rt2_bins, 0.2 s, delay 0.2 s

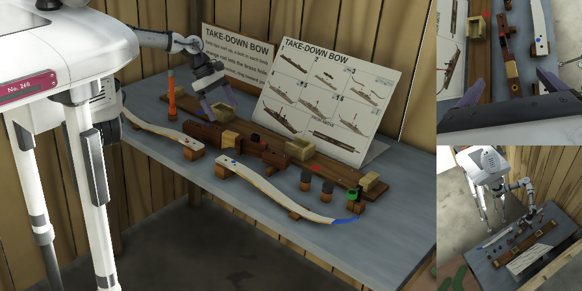R 718 24 950, 9 -55 -83, -99 -15 -1, 110. Base. Camera -316 -922 1682, 62 58 -53, 69 -73 1

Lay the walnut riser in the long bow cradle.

0 127 126 116 130 130 128 0 128 128 128
